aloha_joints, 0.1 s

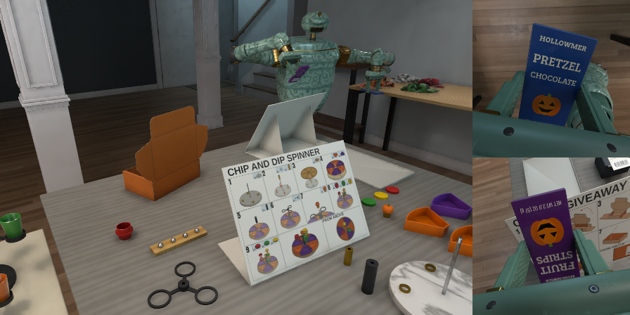R joints 127 80 -95 121 105 -78 54, 525 -338 356, 69 16 -70, 23 -97 0, 54. L joints 77 74 -61 136 133 -123 104, 358 300 187, 0 -1 -100, 1 -100 1, 64. Torso joints 272. Base. Camera 2024 -1217 617, -87 31 -39, 34 94 -1
[1.349, 1.287, -1.066, 2.377, 2.323, -2.139, 1.809, 0.59, 2.222, 1.391, -1.661, 2.115, 1.830, -1.364, 0.945, 0.49, 0.272, 0.000, 0.000, 0.000]

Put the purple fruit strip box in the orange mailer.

[1.349, 1.286, -1.066, 2.374, 2.323, -2.139, 1.808, 0.50, 2.221, 1.389, -1.662, 2.113, 1.829, -1.362, 0.944, 0.41, 0.273, -0.001, -0.014, 0.005]
